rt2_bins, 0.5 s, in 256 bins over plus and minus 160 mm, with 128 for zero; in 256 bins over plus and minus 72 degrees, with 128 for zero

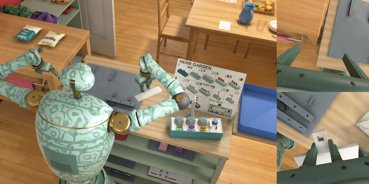R 437 -264 204, 0 1 -100, 75 -66 0, 29. L 362 332 227, 44 -1 -90, 0 -100 1, 110. Base. Camera -710 -568 1391, 67 20 -72, 30 -95 2

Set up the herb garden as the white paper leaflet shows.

0 117 42 160 128 128 99 254 128 128 128 128 128 128 0 128 128 128
